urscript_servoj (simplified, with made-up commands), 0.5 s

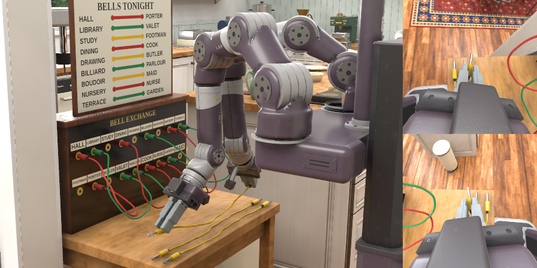R joints -24 54 35 97 94 -44 10, 365 -225 77, 16 -69 -71, -98 -21 -1, 12. L joints -24 47 48 88 99 -45 5, 358 225 77, 15 70 -70, 98 -22 0, 13. Torso joints 825. Base. Camera -532 1380 646, 55 -81 -22, -83 -56 1
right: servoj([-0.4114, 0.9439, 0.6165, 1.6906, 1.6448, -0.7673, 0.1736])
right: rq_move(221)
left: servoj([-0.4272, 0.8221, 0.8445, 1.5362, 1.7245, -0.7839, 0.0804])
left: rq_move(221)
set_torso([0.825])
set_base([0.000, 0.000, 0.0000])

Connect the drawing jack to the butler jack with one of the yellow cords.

right: servoj([-0.4339, 0.5525, 0.6175, 2.0076, 1.4244, -0.7968, 0.0601])
right: rq_move(255)
left: servoj([-0.4460, 0.3985, 0.8333, 1.8831, 1.4947, -0.7907, -0.0554])
left: rq_move(254)
set_base([0.000, 0.000, 0.0002])
